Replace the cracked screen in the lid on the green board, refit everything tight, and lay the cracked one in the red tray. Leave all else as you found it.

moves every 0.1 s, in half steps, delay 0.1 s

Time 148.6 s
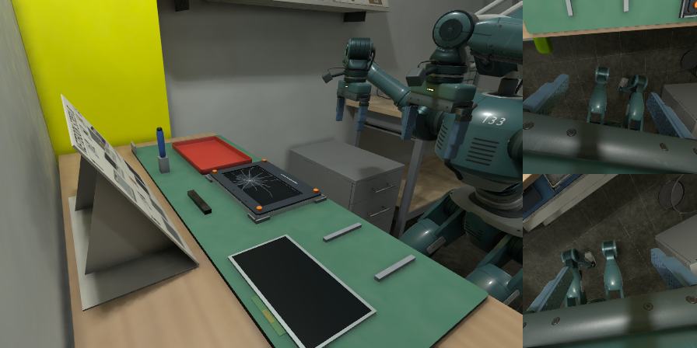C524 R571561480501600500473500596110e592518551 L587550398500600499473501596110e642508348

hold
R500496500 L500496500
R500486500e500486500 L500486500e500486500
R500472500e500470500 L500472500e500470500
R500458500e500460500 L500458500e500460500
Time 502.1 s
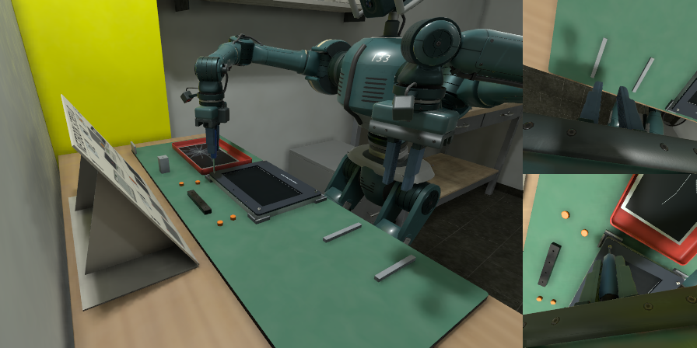C524 R470575451501600500536500593017e484510525 L559555364500600499435501576022e633512356

R500514500500608500500e502490500
R500514500500608500500
R500514500500606500500
R500514500500606500500
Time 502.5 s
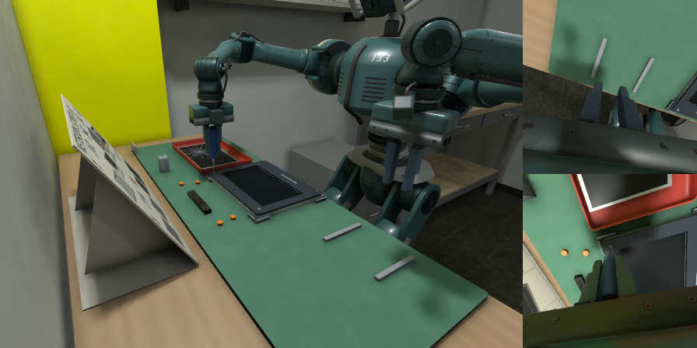C524 R470575451501600500595499531017e485507524 L559555364500600499435501576022e633512356

R500514500500606498500
R500514500500606498500
R500514500500608500500
R500514500500608500500e502492498
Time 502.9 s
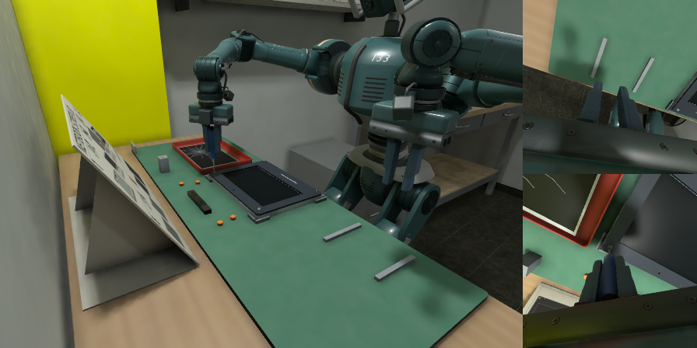C524 R470575451501600500589499455017e485506524 L559555364500600499435501576022e633512356

R500514500500608500500e504486496
R500514500500606500500
R500514500500606500500
R500514500500606498500
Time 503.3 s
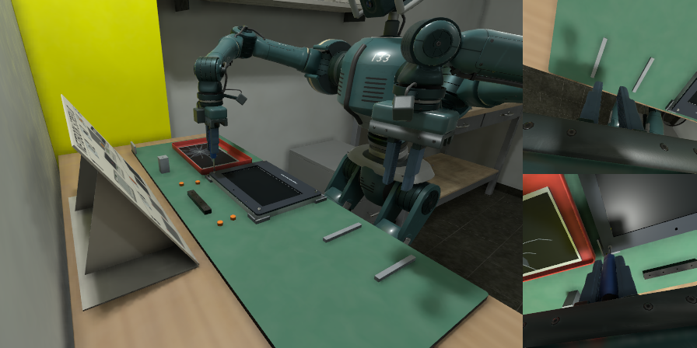C524 R470575451501600500540500408017e486503523 L559555364500600499435501576022e633512356

R500514500500608498500
R500514500500608500500
R500514500500608500500
R500514500500606500500
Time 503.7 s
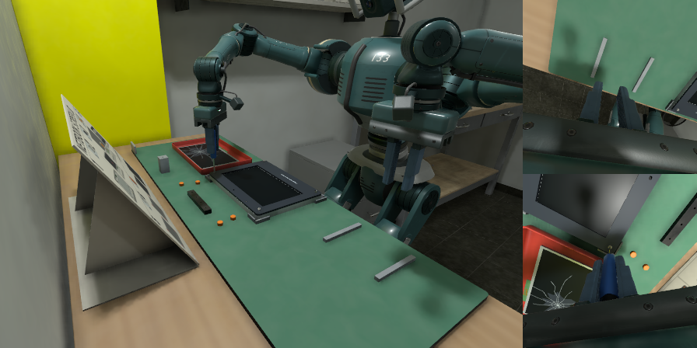C524 R470575451501600500454501411017e486500522 L559555364500600499435501576022e633512356

R500514500500606500500e506484494
R500514500500608500500
R500514500500600500500
R500514500500562500500
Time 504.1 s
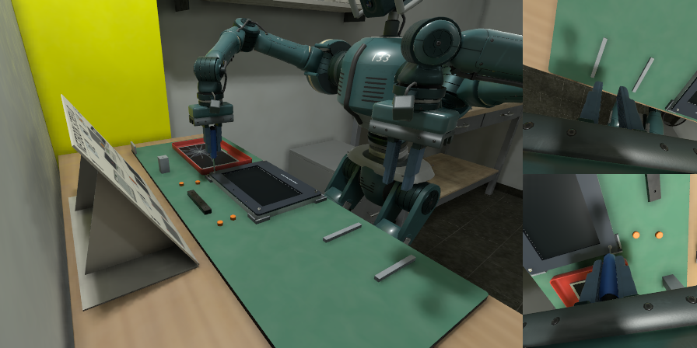C524 R470575451501600500408501460017e488497521 L559555364500600499435501576022e633512356

R500514500500524500500
hold
hold
R500502500
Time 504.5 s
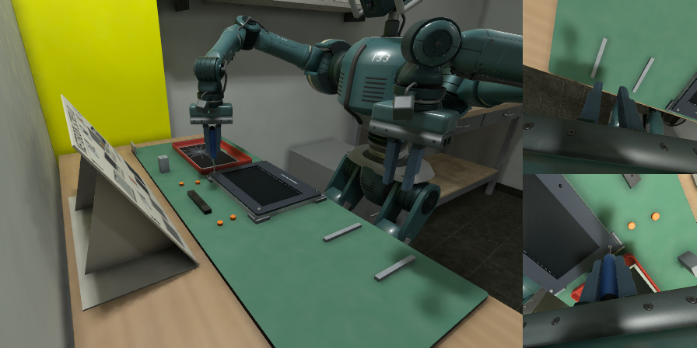C524 R470575451501600500401501487017e488496521 L559555364500600499435501576022e633512356

R500492500500494500500
R500488500500458500500
R500492500500418500500
R500498500500400500500
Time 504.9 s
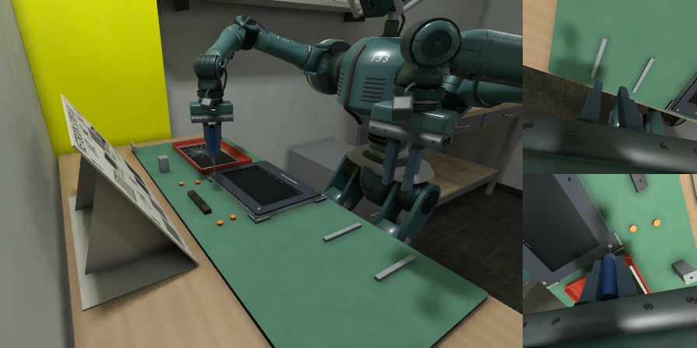C524 R470573451501600500406501465017e488496521 L559555363500600499435501576022e633512356

R500502500500396500500
R500500500500396500500
R500500500500396500500
R500500500500396500500e496512504
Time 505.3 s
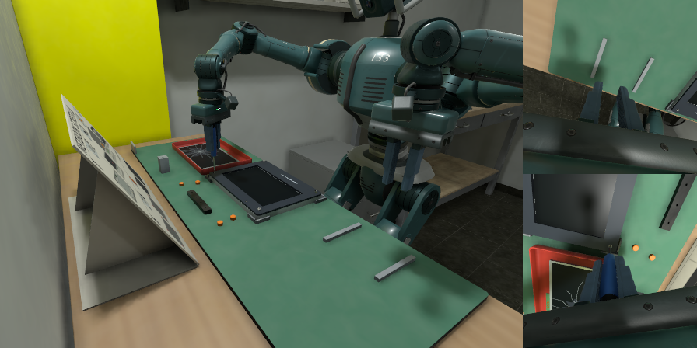C524 R470573451501600500458501409017e487500523 L558555363500600499435501576022e633512356

R500500500498396500500
R500500500500394500500
R500500500500394500500
R500500498500396500500e498508500
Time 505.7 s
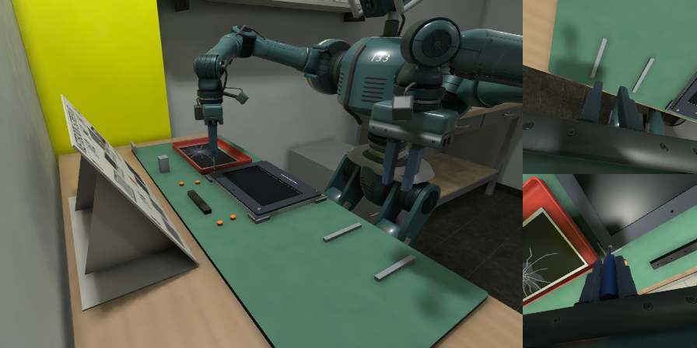C524 R470573451501600500544500410017e485504524 L558555363500600499435501576022e633512356

R500500500500396500500
R500500500500396500500
R500500500500396500500
R500500500500396500500
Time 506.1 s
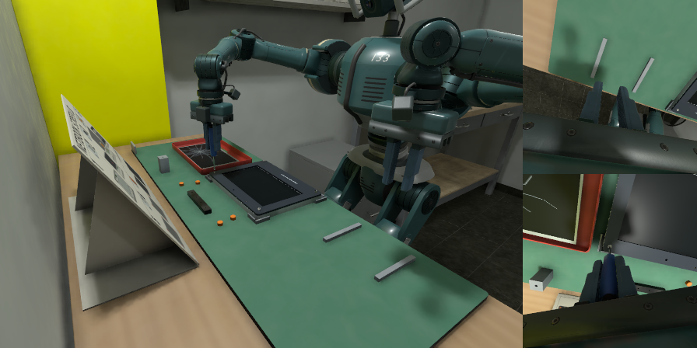C524 R470573451501600500591499458017e485505524 L559555363500600499435501576022e633512356

R502500500500396500500e498508500
R500500500500394500500
R500500500500394500500
R500500500500396500500e498508500
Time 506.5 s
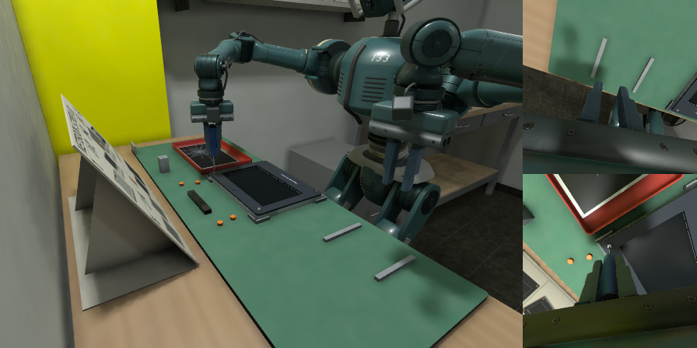C524 R470573451501600500590499544017e484508525 L559555363500600499435501576022e633512356

R500500500500396500500
R500500500500396500500
R500500500500396500500e500502502
R502502500500396500500
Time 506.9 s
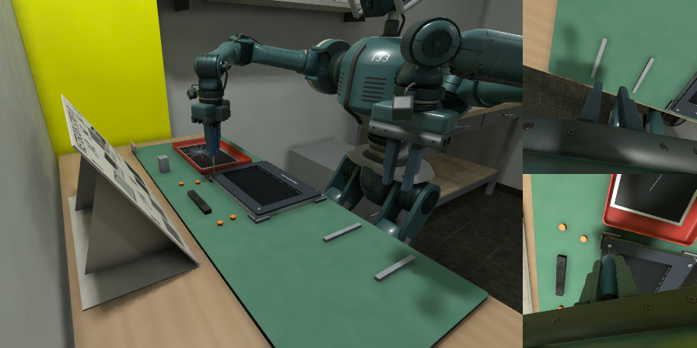C524 R470573451501600500542500591017e484509525 L558555363500600499435501576022e633512356

R502502500500402500500
R500512500500438500500
R498518500500486500500
R498514500500540500500
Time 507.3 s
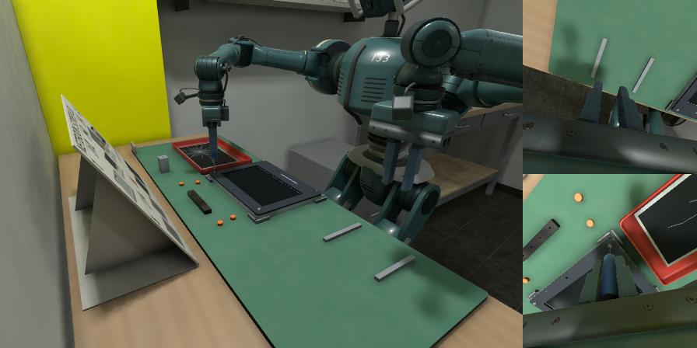C524 R470575451501600500487500599017e484511525 L559555363500600499435501576022e633512356

R500508498500582500500
R500508498500602500500
R498508500500606500500e502490500
R498508500500608500500
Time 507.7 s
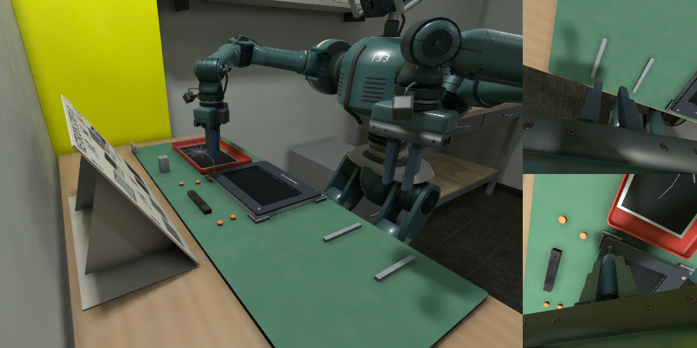C524 R470575451501600500545500589017e484511525 L559555364500600499435501576022e633512356

R498508500500608500500
R500508500500608500500
R500508500500606500500
R500508500500606500500
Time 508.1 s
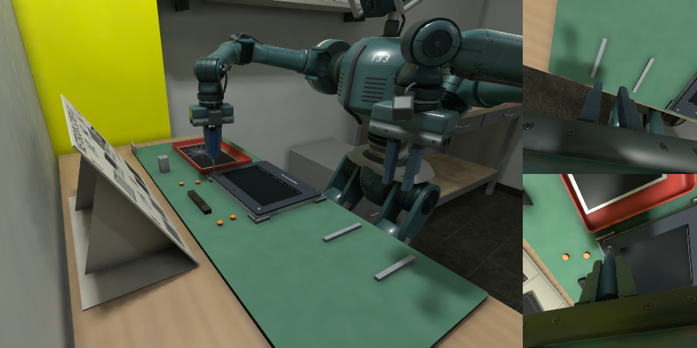C524 R470575451501600500595499531017e484509524 L559555364500600499435501576022e633512356

R500508500500606500500e502490500
R500508502500608500500e502488498
R500508502500608500500e502490498
R500508500500606498500e502494498
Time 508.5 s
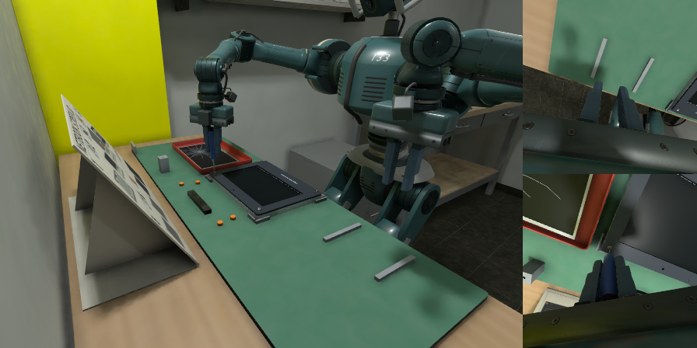C524 R470575451501600500584499446017e485506524 L559555363500600499435501576022e633512356

R500508500500606498500e502492496
R502508500500606500500
R502508500500606500500
R502508500500608498500
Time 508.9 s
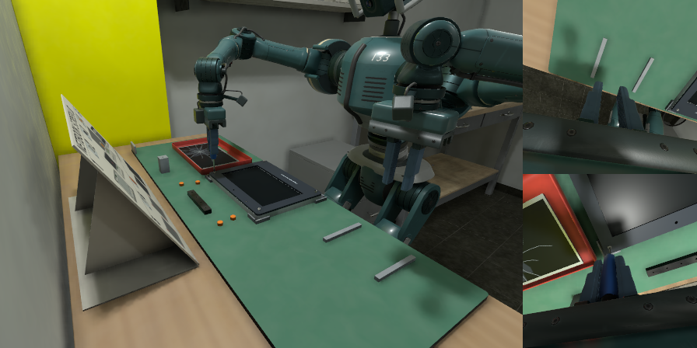C524 R470576451500600500531500405017e485504524 L559555364500600499435501576022e633512356

R500508500500608498500
R502508500500606498500
R502508500500606498500
R502508500500606498500e506484492
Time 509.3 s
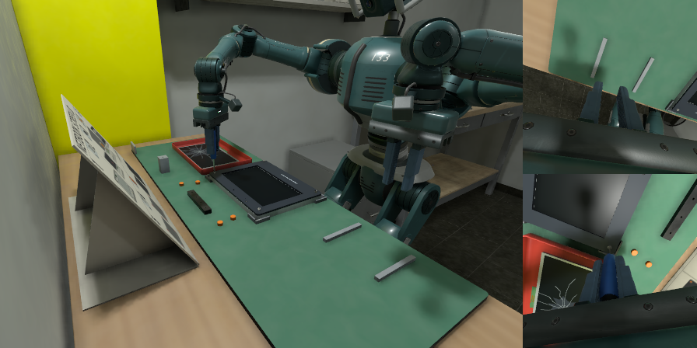C524 R470576451501600500454500411017e486502523 L559555364500600499435501576022e633512356

R502508500500608498500
R502508498500608498500
R502508498500600500500
R500508498500562500500
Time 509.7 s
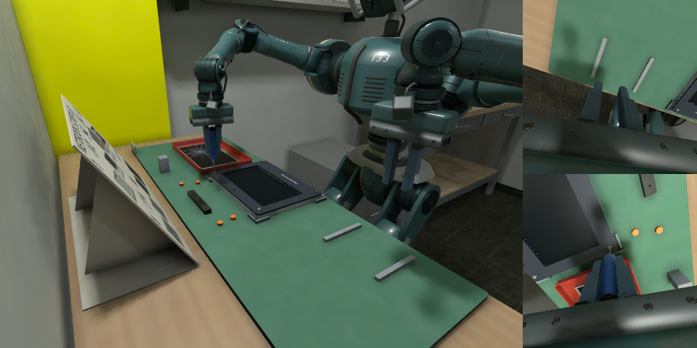C524 R470576451501600500403501477017e487498521 L559555364500600499435501576022e633512356

R500506500498524498500
hold
hold
R502498498
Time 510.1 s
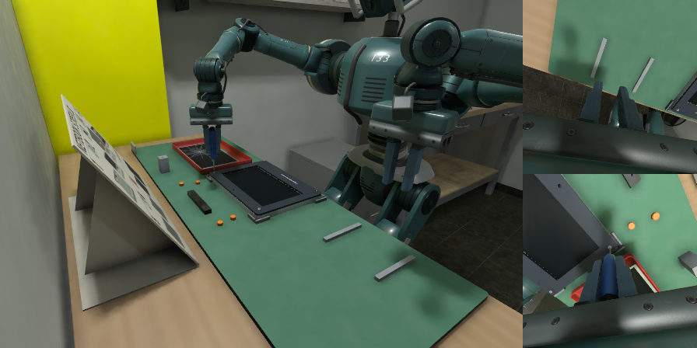C524 R470576451501600500401501487017e487498521 L559555364500600499435501576022e633512356

R502490498500494500500
R502488498500456500500
R500494500500418500500
R498500502500400500500
